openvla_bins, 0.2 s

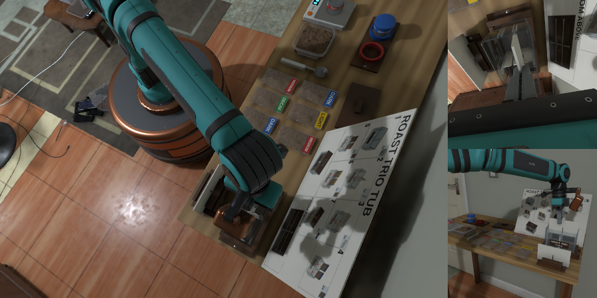R 70 122 709, 11 46 88, 86 40 -32, 2. Camera 1640, -18 -35 -92

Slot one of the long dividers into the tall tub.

132 135 147 128 128 128 0
